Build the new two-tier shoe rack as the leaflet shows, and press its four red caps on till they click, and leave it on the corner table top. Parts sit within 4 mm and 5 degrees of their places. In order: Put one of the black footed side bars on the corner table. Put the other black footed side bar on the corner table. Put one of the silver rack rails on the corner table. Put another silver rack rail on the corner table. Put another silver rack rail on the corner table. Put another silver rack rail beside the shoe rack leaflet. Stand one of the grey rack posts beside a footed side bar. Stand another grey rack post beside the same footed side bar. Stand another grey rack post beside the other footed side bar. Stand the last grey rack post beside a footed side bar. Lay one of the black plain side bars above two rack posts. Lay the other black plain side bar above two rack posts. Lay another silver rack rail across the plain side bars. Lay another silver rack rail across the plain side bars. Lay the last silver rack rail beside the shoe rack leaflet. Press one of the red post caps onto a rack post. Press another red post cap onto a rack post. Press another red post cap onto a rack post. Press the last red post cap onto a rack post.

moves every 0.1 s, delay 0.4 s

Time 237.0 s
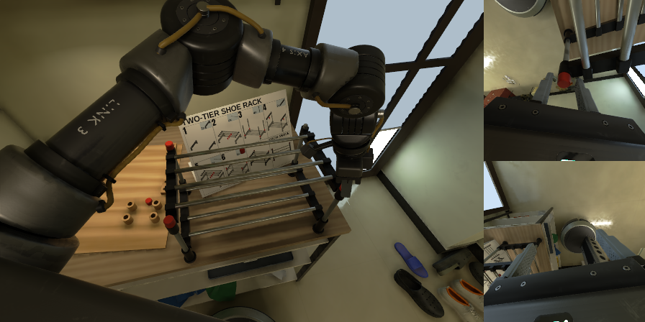C550 R622580288500600500534500406110e649506234 L566612325527596491531500595040e487530328 E513549

L450497508
L444499509e448495520
L443500509e445494517
L445499507e447496513
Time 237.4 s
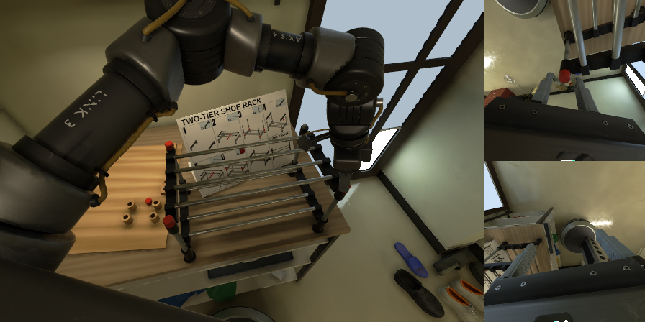C550 R621580288500600500534500406110e648506234 L559606326527596492531500595040e479525331 E513549

L446499507e446498510
L446499506499500500500e445499507
L444499507499500499500e441500504
L444498507e442500500
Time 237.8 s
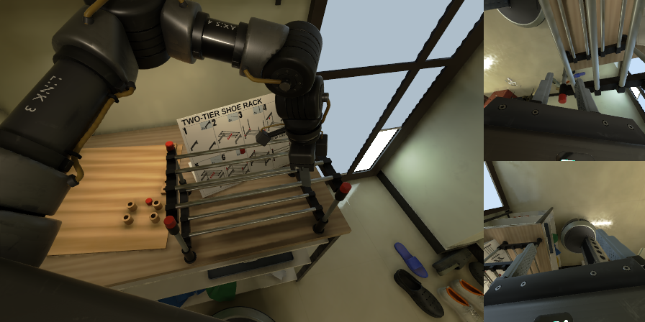C550 R622580288500600500534500406110e649507233 L539606329527596492531500595040e463524337 E513549

L444498506499500499500e442500496
L445497505e442502493
L445497505499500499500e442502488
L445497505e442501484
